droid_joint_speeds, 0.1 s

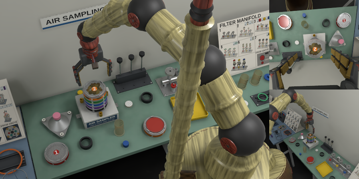R joints -43 47 20 70 0 42 25, 547 475 255, 0 -1 -100, -31 95 -1, 124. Torso joints 464. Base. Camera -508 321 1500, 62 -1 -78, -2 -100 1

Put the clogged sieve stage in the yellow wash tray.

[0.00, 0.32, 0.04, -0.20, 0.04, -0.16, -0.08, 0.06, 0.000, 0.000, 0.000, 0.00]
